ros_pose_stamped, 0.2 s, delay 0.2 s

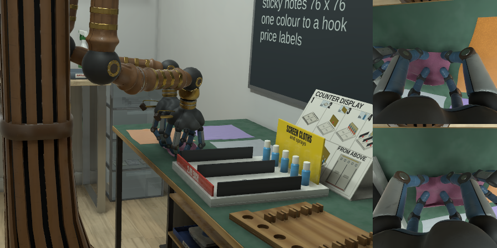R 400 20 23, 0 18 -98, 71 70 13, 49, tips 0 -35 179, 34 0 179, 0 34 179, -34 0 179. L 400 156 23, 0 -17 -99, -71 70 -12, 49, tips 0 34 178, 34 0 179, 0 -34 179, -34 0 179. Base. Camera -239 -1674 548, 35 91 -23, 94 -35 4
right_pose: {position: {x: 0.4004, y: 0.0205, z: 0.0230}, orientation: {x: -0.381, y: -0.920, z: -0.082, w: 0.033}}
right_gripper: {position: 0.0491}
right_thumb: {thumb_x: 0.0000, thumb_y: -0.0348, thumb_z: 0.1786}
right_index: {index_x: 0.0335, index_y: 0.0000, index_z: 0.1788}
right_middle: {middle_x: 0.0000, middle_y: 0.0339, middle_z: 0.1792}
right_ring: {ring_x: -0.0341, ring_y: -0.0003, ring_z: 0.1786}
left_pose: {position: {x: 0.4004, y: 0.1557, z: 0.0226}, orientation: {x: 0.381, y: -0.920, z: 0.080, w: 0.032}}
left_gripper: {position: 0.0486}
left_thumb: {thumb_x: 0.0000, thumb_y: 0.0341, thumb_z: 0.1785}
left_index: {index_x: 0.0339, index_y: -0.0002, index_z: 0.1789}
left_middle: {middle_x: -0.0003, middle_y: -0.0341, middle_z: 0.1786}
left_ring: {ring_x: -0.0342, ring_y: -0.0004, ring_z: 0.1786}
base: {forward: 0.0000, left: 0.0000, turn_left: 0.000}

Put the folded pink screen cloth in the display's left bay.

right_pose: {position: {x: 0.4014, y: 0.0197, z: 0.0354}, orientation: {x: -0.382, y: -0.920, z: -0.082, w: 0.034}}
right_gripper: {position: 0.0664}
right_thumb: {thumb_x: 0.0000, thumb_y: -0.0447, thumb_z: 0.1794}
right_index: {index_x: 0.0394, index_y: 0.0000, index_z: 0.1788}
right_middle: {middle_x: 0.0000, middle_y: 0.0393, middle_z: 0.1782}
right_ring: {ring_x: -0.0395, ring_y: -0.0003, ring_z: 0.1786}
left_pose: {position: {x: 0.4026, y: 0.1543, z: 0.0363}, orientation: {x: 0.382, y: -0.920, z: 0.081, w: 0.032}}
left_gripper: {position: 0.0640}
left_thumb: {thumb_x: 0.0000, thumb_y: 0.0426, thumb_z: 0.1793}
left_index: {index_x: 0.0397, index_y: -0.0002, index_z: 0.1789}
left_middle: {middle_x: -0.0003, middle_y: -0.0400, middle_z: 0.1786}
left_ring: {ring_x: -0.0400, ring_y: -0.0004, ring_z: 0.1786}
base: {forward: 0.0000, left: -0.0001, turn_left: 0.000}
